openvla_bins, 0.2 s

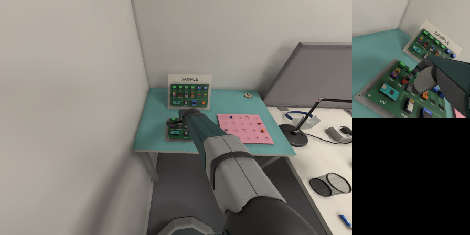R 21 38 694, -14 61 78, 4 -78 62, 9, tips 15 29 125, 15 63 125, 6 44 74. Base. Head 83 49. Camera 606, 0 -65 -76

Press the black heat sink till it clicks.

128 118 119 128 128 128 27 128 128 128 127 129 128 128 128 128 128 128 128 128 128
